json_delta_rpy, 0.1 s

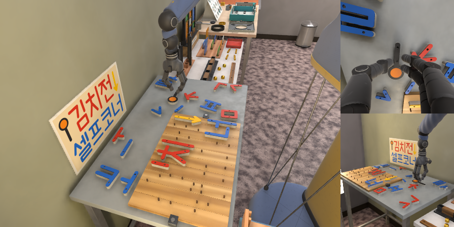R 696 -412 57, -5 2 -100, -94 33 6, 19, tips 0 -22 176, 15 20 178, -15 20 178. Base. Camera 685 655 724, 4 -78 -62, -100 0 -5

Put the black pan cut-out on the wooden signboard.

{"arm": {"position": {"x": -1.0, "y": -0.1, "z": -5.1}, "grip": 0.16}}
